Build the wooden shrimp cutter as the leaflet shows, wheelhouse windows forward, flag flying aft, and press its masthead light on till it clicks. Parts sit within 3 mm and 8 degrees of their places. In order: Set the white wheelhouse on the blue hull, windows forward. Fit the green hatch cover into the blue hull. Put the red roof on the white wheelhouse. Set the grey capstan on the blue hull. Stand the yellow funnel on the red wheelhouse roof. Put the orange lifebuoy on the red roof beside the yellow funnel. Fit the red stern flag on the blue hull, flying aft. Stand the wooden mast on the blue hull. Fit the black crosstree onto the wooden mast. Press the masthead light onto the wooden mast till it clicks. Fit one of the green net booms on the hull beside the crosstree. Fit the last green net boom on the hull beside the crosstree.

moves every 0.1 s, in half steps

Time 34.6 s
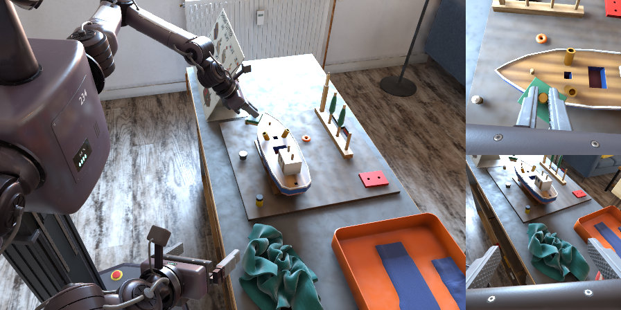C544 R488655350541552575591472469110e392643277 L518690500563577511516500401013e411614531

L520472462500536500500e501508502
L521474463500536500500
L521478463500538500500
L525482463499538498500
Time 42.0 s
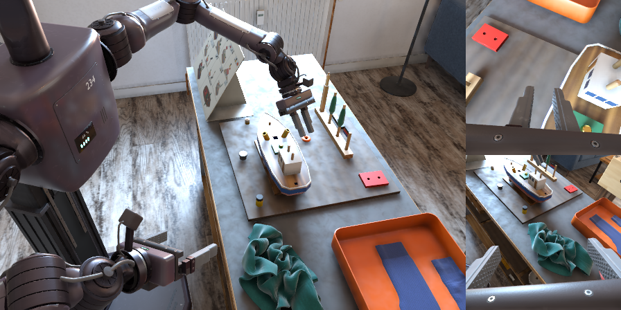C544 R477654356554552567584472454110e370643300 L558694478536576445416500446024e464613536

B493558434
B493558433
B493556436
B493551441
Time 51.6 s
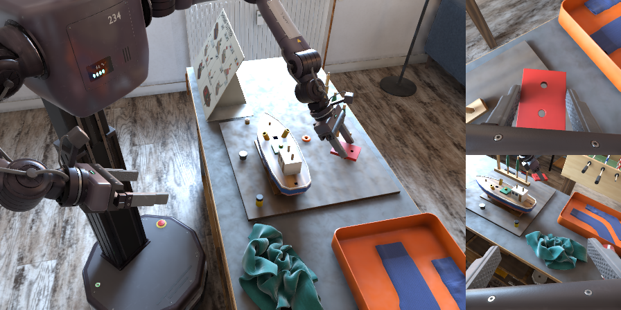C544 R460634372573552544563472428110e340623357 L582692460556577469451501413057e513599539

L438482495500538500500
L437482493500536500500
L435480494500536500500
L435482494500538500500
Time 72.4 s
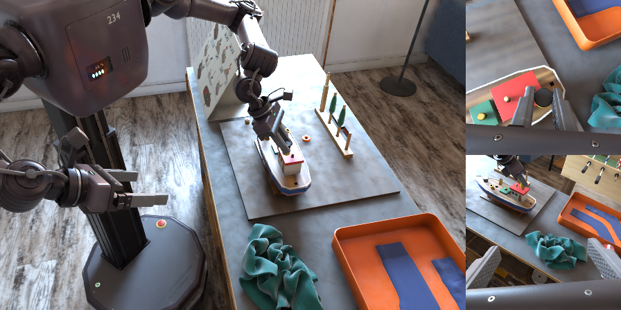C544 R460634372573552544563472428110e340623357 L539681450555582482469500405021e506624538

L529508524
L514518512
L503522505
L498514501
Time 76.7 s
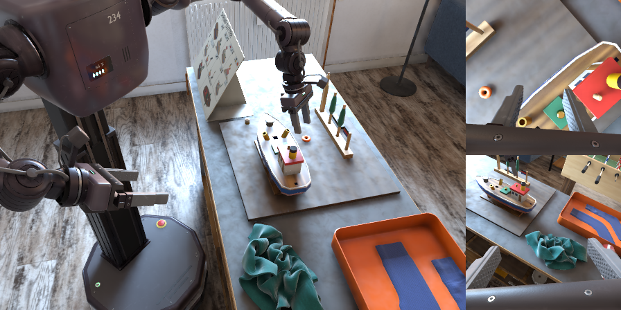C544 R460634372573552544563472428110e340623357 L553688481523596484441500419050e500605555

L524548566517524520500
L522554566515526518500
L520558564517526517500
L519560562520526518500
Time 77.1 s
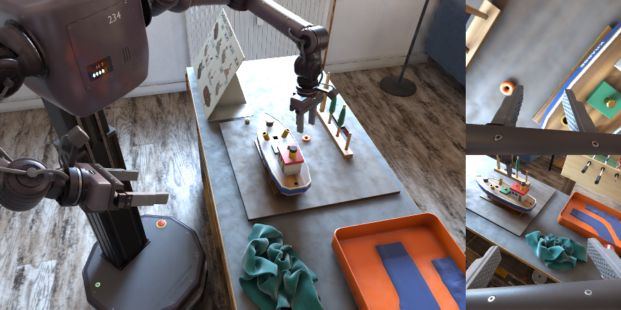C544 R460634373573552544563472428110e340623357 L558701495506600493427500432050e503610550

L518562561521526517500
L521560561520524515500
L520558559521524512500
L517552552519520509500
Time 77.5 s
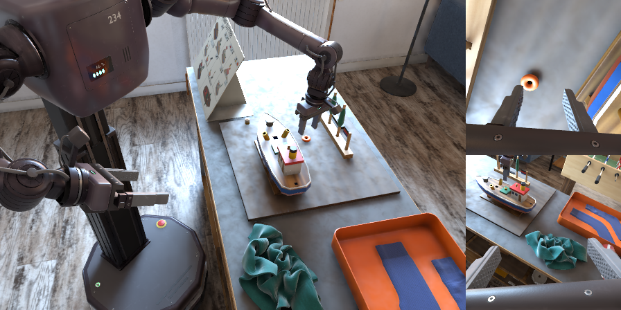C544 R460634372573552544563472428110e340623357 L563714508494599508415499447050e508619539

L513546542515516507500
L508536529511510505500
L503526515506506501500
L500512507
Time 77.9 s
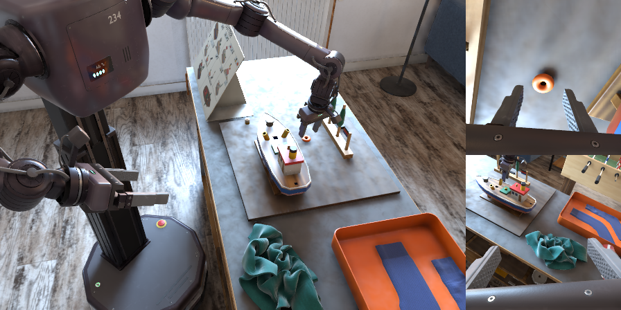C544 R460634372573552544563472428110e340623357 L565722513492599515412500453050e510622532

L498502504
hold
hold
L497512502
L495524503501500502500
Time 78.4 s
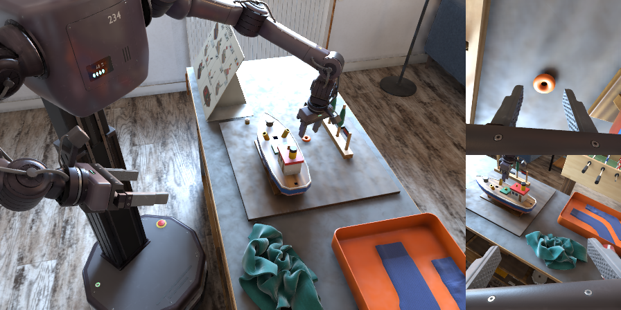C544 R460634373573552544563472428110e340623357 L565723513492599515412500453050e510623531

L494526502
L497522502500500500460
L497518502499500498460
L497512500499500498460
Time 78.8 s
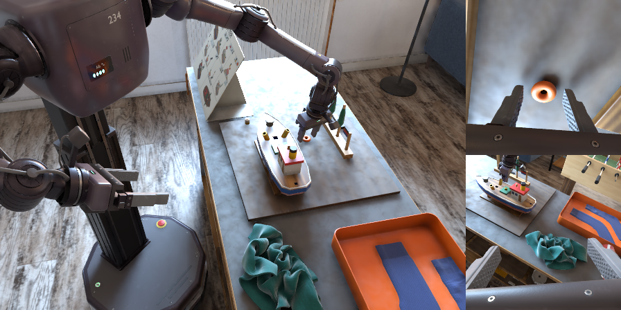C544 R460634372573552544563472428110e340623357 L564729514491598515412500453050e510625528

hold
hold
L498498501500500500466
hold
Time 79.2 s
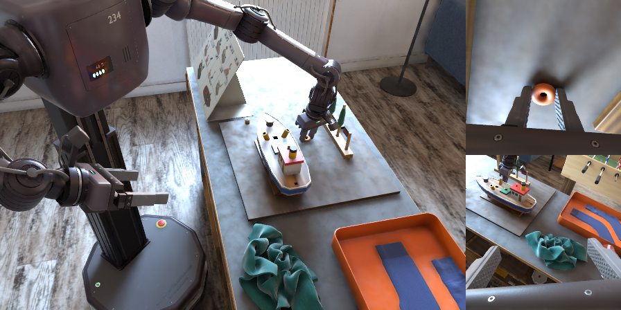C544 R460634373573552544563472428110e340623357 L564729514492598515412500452029e510626528

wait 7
L496498498
hold
hold
L497498502
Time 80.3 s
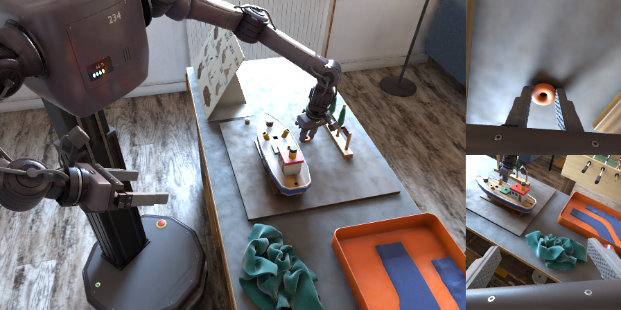C544 R460634372573552544563472428110e340623357 L564729513491598515412500452029e510626528

hold
L497494500
L496476498
L495454493
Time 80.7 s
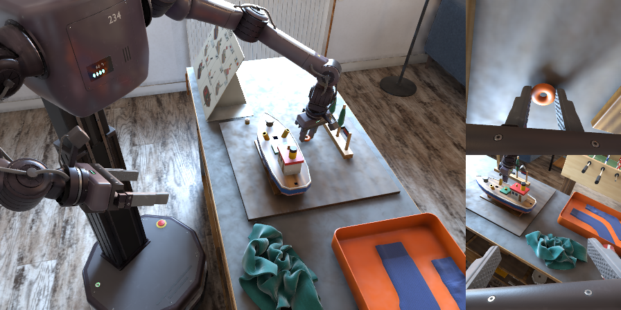C544 R460634372573552544563472428110e340623357 L564727513492598515412500453029e510625529

L489438481
L483430465
L479424449e509472509
L475422437e520454498
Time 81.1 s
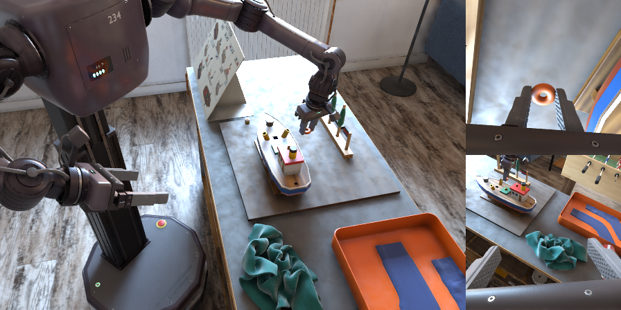C544 R460634373573552544563472428110e340623357 L561713506492599515412500453029e510619534

L469424431500502500500e529438489
L464430428e528428485
L458438422e528436473
L456444421e525446466
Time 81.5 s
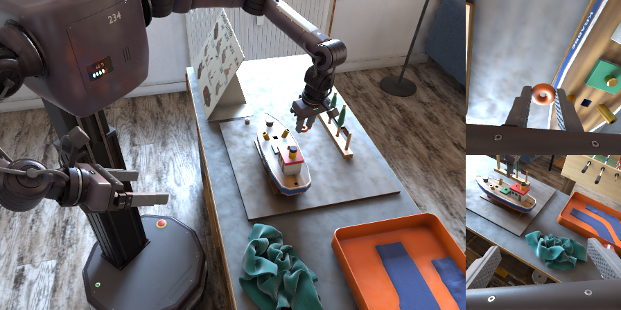C544 R460634372573552544563472428110e340623357 L554698490492599515412500453029e516605532

L454448417e525450456
L454452417e523456449
L459458424e521464446
L463468433e518472449
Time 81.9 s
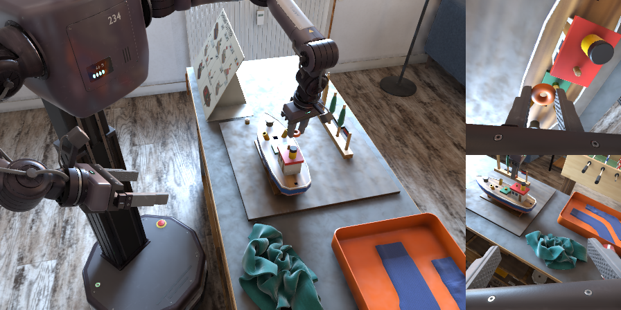C544 R460634372573552544563472428110e340623357 L545688472492599515412500453029e520595523

Re500496497 L469482449e511478456
L477496464e507484465
L488508479498502501500e506490474
Re499494496 L494518492e503498480
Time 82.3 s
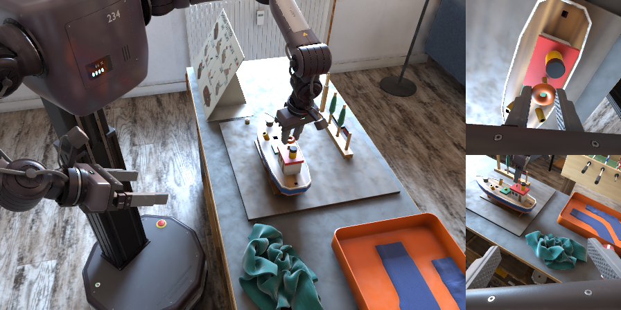C544 R460634372573552544563472428110e340623357 L540686463492598515411500454029e522591516

L497516500e502500489
Le501500494
hold
hold
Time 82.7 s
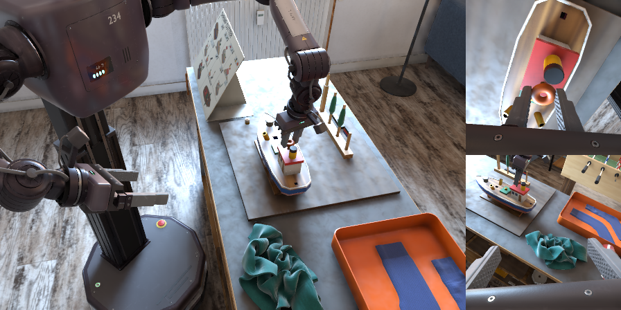C544 R460634372573552544563472428110e340623357 L540688462492599515411500454029e522591515

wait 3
L500500503
hold
hold
L500502503
L500506503
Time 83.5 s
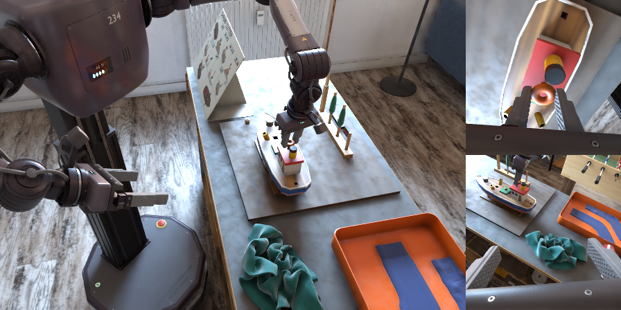C544 R460634372573552544563472428110e340623357 L540689463492599515411499454029e522591515

L498508501e502492489
L498508501e501490484
L498510501
L497514502
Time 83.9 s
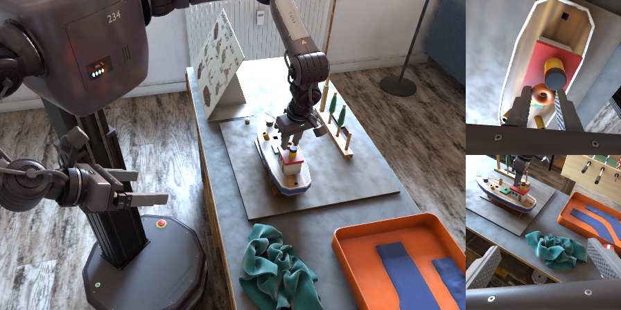C544 R460634372573552544563472428110e340622357 L540691463492599515411500454029e522590514

L497514502
L498510501
hold
L500500503
hold
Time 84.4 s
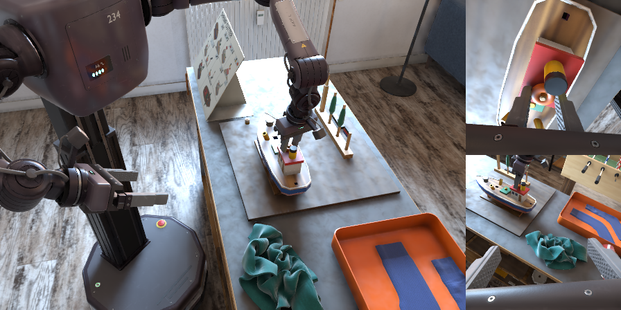C544 R460634372573552544563472428110e340622357 L540693463492599515411500454029e522591513

hold
L498500501500500500513
hold
hold
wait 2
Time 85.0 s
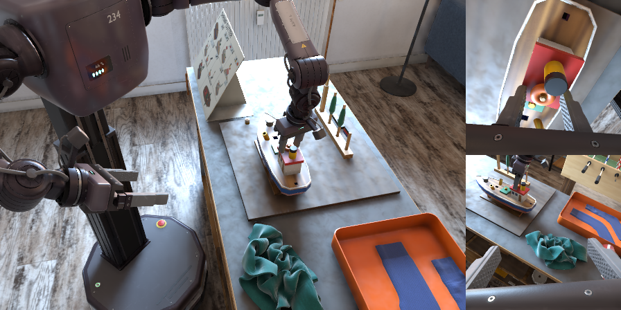C544 R460634372573552544563472428110e340622357 L540693463492599515411500454042e522591513

hold
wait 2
L500480500e500482493
L503460500500498500484e499468496
L507452503500492500500e498468504
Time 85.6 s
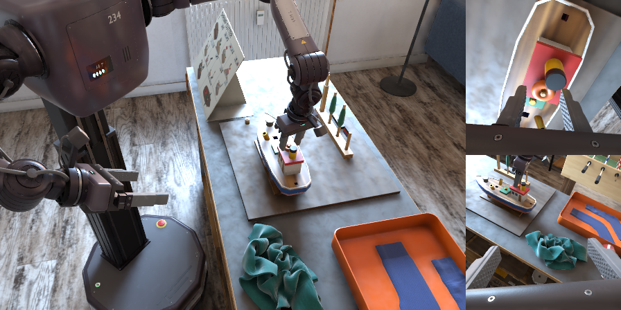C544 R460634372573552544563472428110e340623357 L540689462492599515411500454042e522587513

L511458509500484500500e497474507
L521478517499474498500e497480507
L529496524499466498500e499496508
L530506525499464498500e499504508
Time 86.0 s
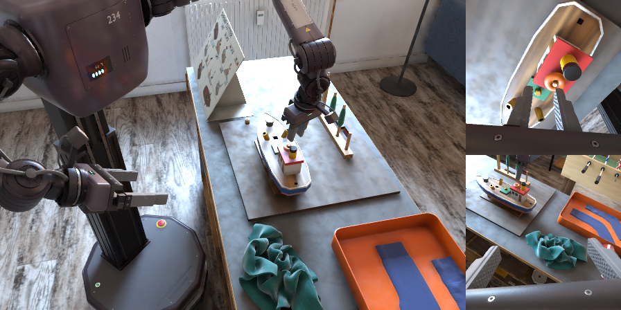C544 R460634372573552544563472428110e340623357 L545684465490599513422500438026e522584516

L530508525499464498500
L530508525499462498500
L530506525499462498500
L530508525499464498500
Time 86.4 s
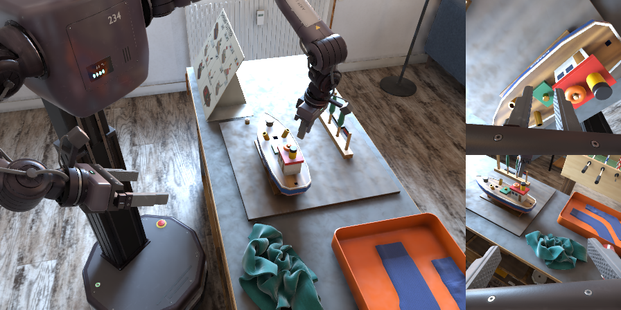C544 R460634372573552544563472428110e340623357 L552686471487599509442500418026e521585519

L530508525499464498500
L529508524499464498500
L529508524499464498500
L530506525499464496500
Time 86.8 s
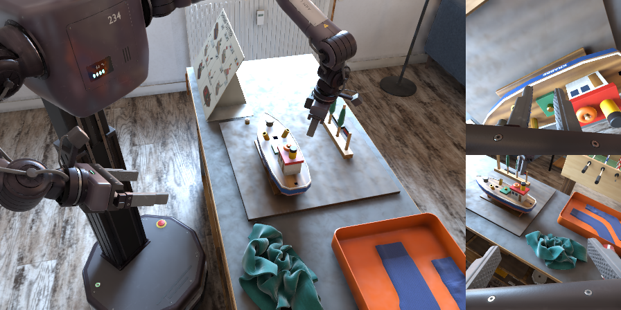C544 R460634372573552544563472428110e340623357 L559688476487599504467500406026e521588521

L529506524500464497500
L527506525499464498500
L528506522499464498500
L527506520500462497500
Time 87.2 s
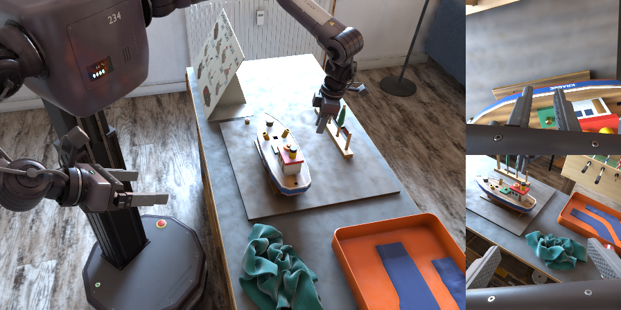C544 R460634372573552544563472428110e340623357 L565690481487599500494500400026e520590522

L526506516500462497500
L523506516500464497500
L520506515500464497500
L519504513500464497500
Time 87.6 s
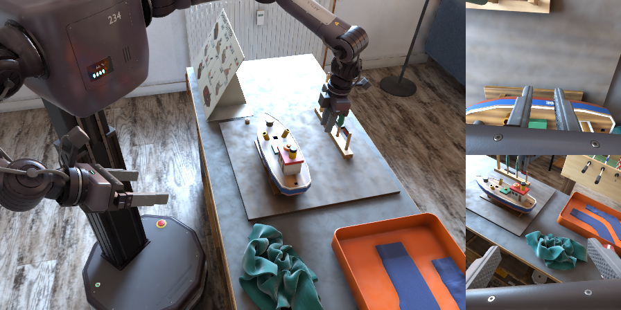C544 R460634372573552544563472428110e340623357 L571692484489599497523500403026e520593522

L518504512500464497500
L519504509500464497500
L519504509502464499500
L517504507502464499500
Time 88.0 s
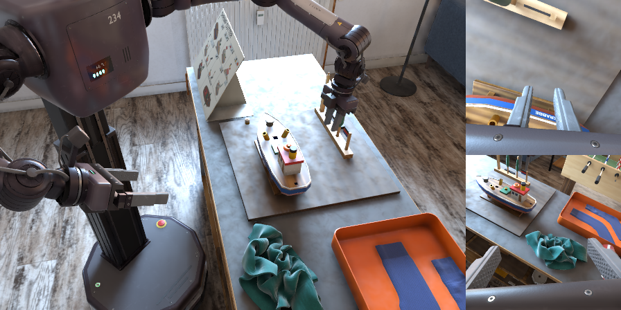C544 R460634373573552544563472428110e340623357 L576693487492600495549500413026e521595522

L517504507500464497500
L517504510500464497500
L517502510502462499500
L516504508502462499500
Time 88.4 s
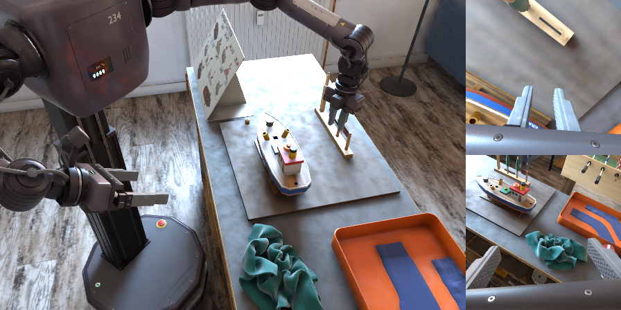C544 R460634372573552544563472428110e340623357 L580694489494600494572500430026e521597520

L519504509500464497500
L517504510502464499500
L517504510502464499500
L517504507502464499500
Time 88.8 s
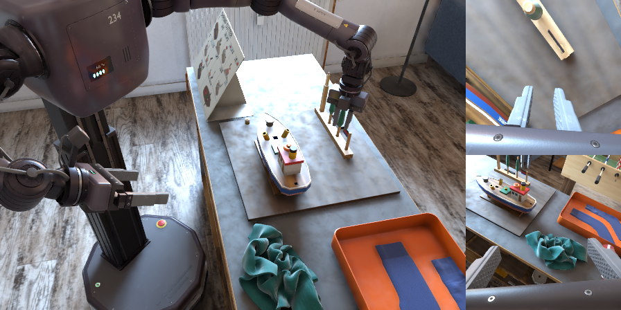C544 R460634372573552544563472428110e340623357 L585695490497600494588500453026e521599518

L517504510502464499500
L517504510502464499500
L515504511502464499500
L514504510502464499500
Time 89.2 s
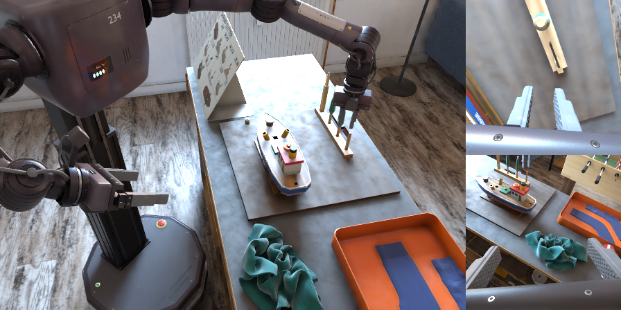C544 R460634372573552544563472428110e340623357 L589697492498600495598500479026e522602513

L517502510502462499500e503512456
L517504510503462500500e500514441
L516504508503466500500e497520433
L513504508502470499500e495526445
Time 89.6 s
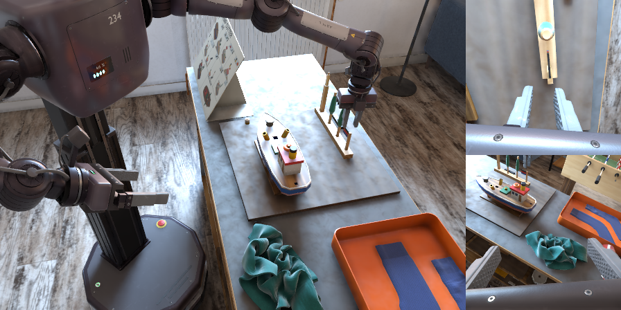C544 R460634373573552544563472428110e340623357 L594698495499600496600501507026e522605502

L509506506502474499500e492524461
L505514507502482499500e494522477
L501516504502488499500e494520485
Le496514491
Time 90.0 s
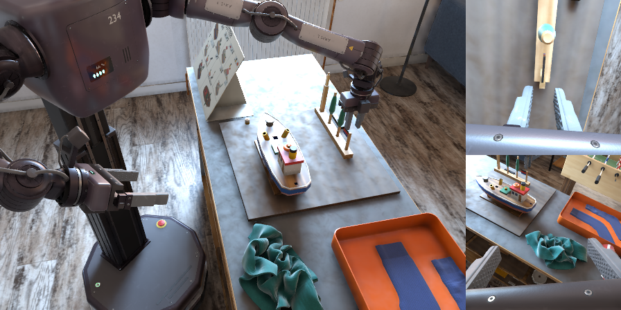C544 R460634372573552544563472428110e340623357 L596701496500600497598500522026e521610497

hold
L494498502
hold
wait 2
L493518500497500500500
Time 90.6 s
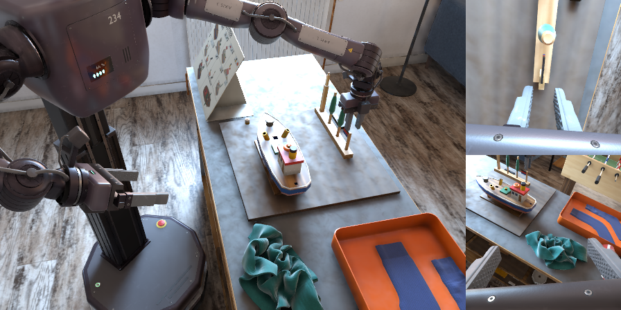C544 R460634372573552544563472428110e340623357 L596702496500600497597500523026e521611496

L492538499e496516505
L493546500e495520503
L496542501500500500474e492526499
L494532499
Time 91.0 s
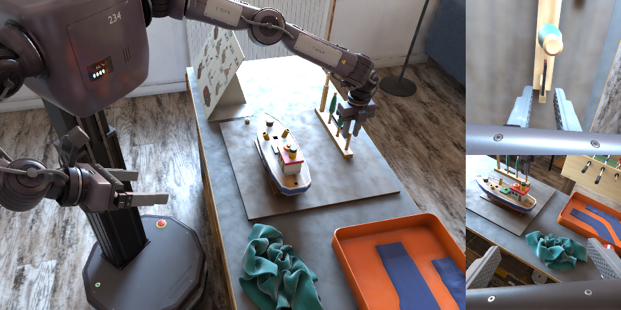C544 R460634372573552544563472428110e340623357 L596711496500600496597501523026e520615497

L496518498
L496508501
hold
hold
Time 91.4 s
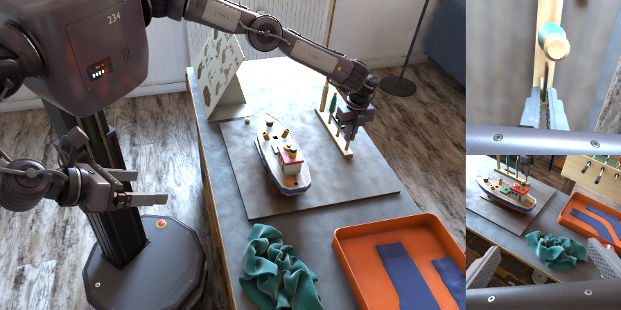C544 R460634372573552544563472428110e340623357 L596714495500600496597500523007e519618497

hold
hold
hold
L495488503
L495474503
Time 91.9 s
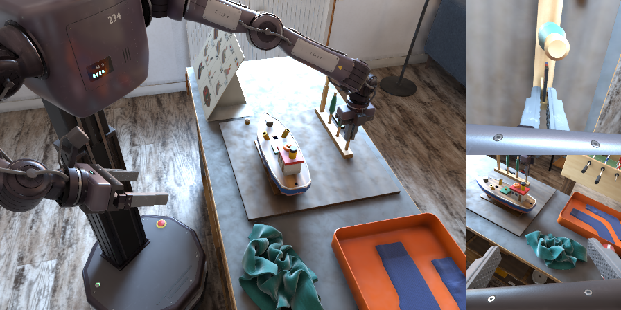C544 R460634372573552544563472428110e340623357 L596713495500600496597501523007e519617497

L495462503e513460515
L495456503e513456518
L495458503e509462516
L494466502e504474509
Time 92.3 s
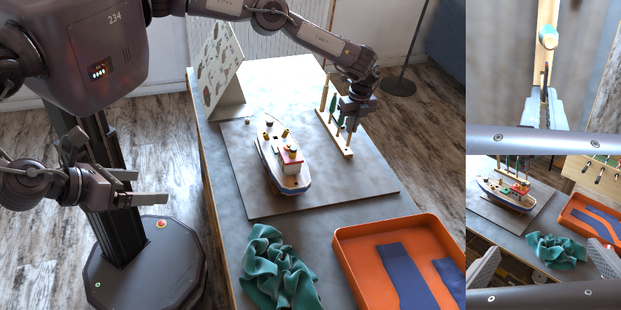C544 R460634373573552544563472428110e340623357 L596704496501600496597500523007e522607501

L493480500e501490502
hold
hold
hold
hold
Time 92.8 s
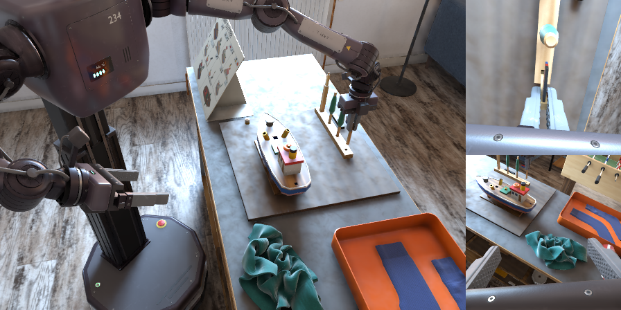C544 R460634372573552544563472428110e340623357 L596703496500600496597501523007e522605502

hold
L494496502
L493496500
L493496500
hold
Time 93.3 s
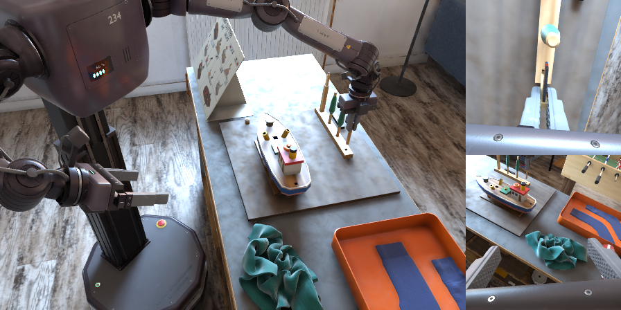C544 R460634372573552544563472428110e340623357 L595703496500600496597501523007e522605503

hold
L492494496500510500500
L485492489500520500500e501494502
L480488482500528500500e500488507
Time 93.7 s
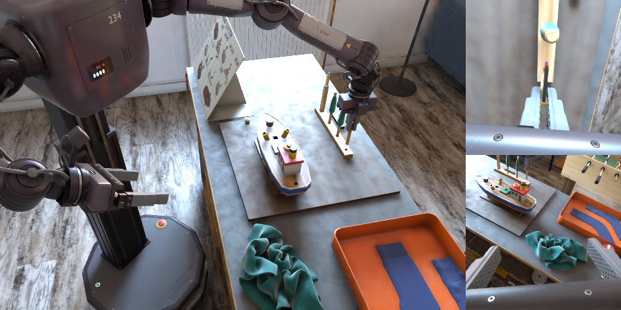C544 R460634372573552544563472428110e340623357 L594702494500600496599501515007e522603504

L478486479500534500500e501486509
L477484477500536500500e501486509
L477486477500538500500e499488508
L478486476500538500500e501490504
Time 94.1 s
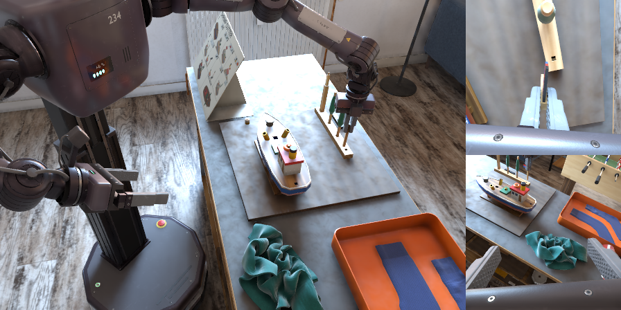C544 R460634372573552544563472428110e340623357 L590699489499600496599500488007e523599508

L478486476500538500500
L478484476502538499500
L477486477502538499500
L478486476500536500500
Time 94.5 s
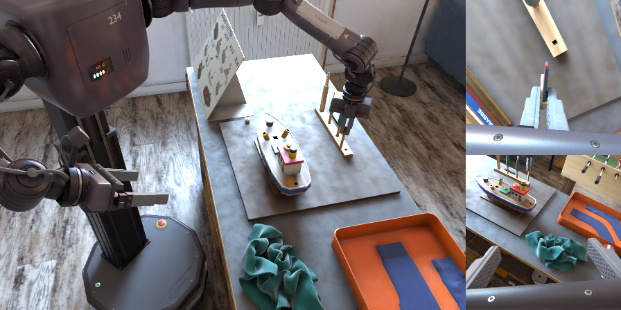C544 R460634372573552544563472428110e340623357 L586697484499600498591500460007e523595511

L478486476500536500500e500496497
L478488476500538500500
L478488479500538500500
L479486478500538500500
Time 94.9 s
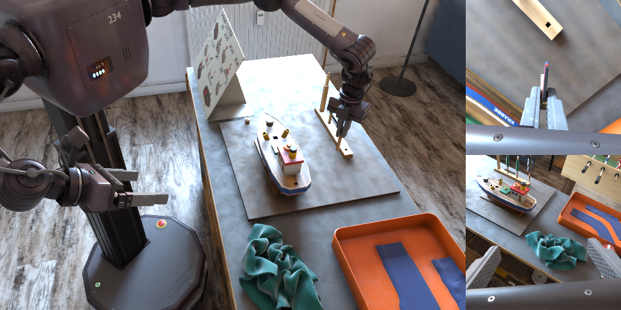C544 R460634372573552544563472428110e340623357 L582694478498600498576500435007e523593512

L478484476500538500500
L478486476500538500500e501498494
L480486475500536500500
L479488478500536500500
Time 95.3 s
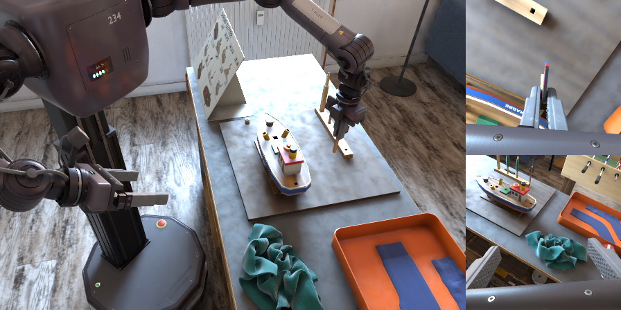C544 R460634372573552544563472428110e340623357 L578692473498600499555500416007e523591512

L479486478500538500500
L479486478500538500500
L480486475500538500500
L478486476502538499500
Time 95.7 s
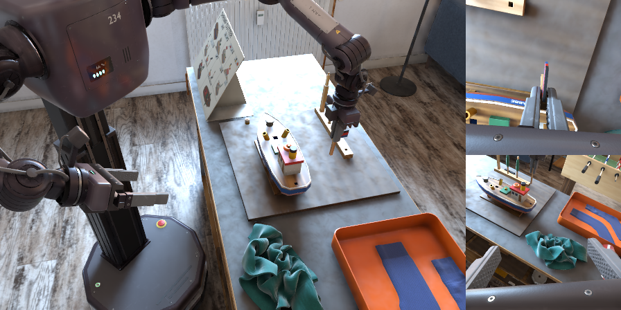C544 R460634372573552544563472428110e340623357 L574689467498600499528500404007e523588511

L479486478499538498500
L479488478499536498500
L481488479500536500500e501500492
L482490481500538500500
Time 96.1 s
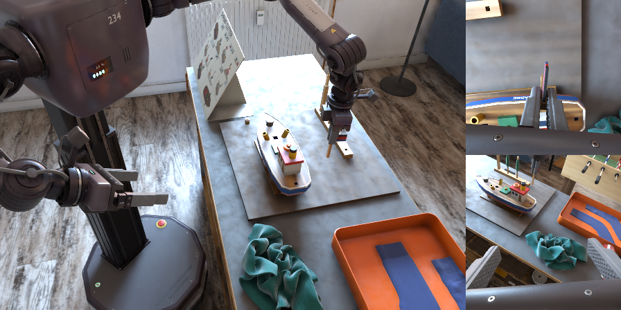C544 R460634372573552544563472428110e340623357 L570686462499600500500500400007e523586510

L483492483500538500500
L485492482500538500500
L484494484500538500500
L484496487500538500500
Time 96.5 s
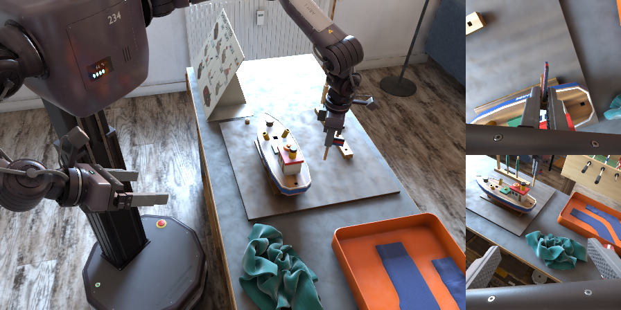C544 R460634372573552544563472428110e340623357 L567685458499600501470500404007e523584509

L485496486499536498500
L485496486499536498500e501504494
L485496489500538500500e501506494
L486498490500538500500
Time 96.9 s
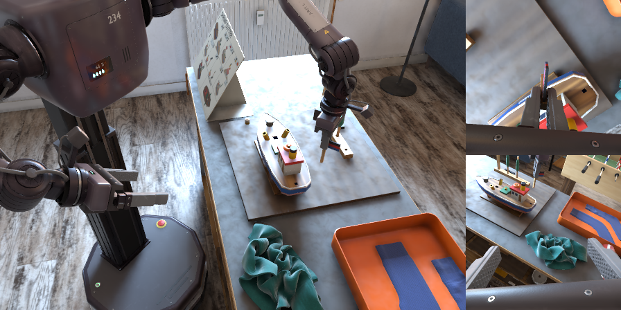C544 R460634372573552544563472428110e340623357 L564685455500600501448500415007e523584508

L486496488500538500500
L482496485500538500500
L480498485500536500500
L474500484500536500500
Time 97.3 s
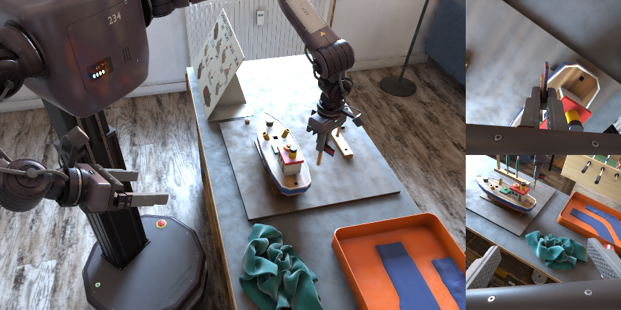C544 R460634372573552544563472428110e340623357 L561684451500600501423500436007e523583507

L467500481497538500500e501506494
L458500475497538500500e501506494
L452502473500536500500e501504484
L452504473500532500500
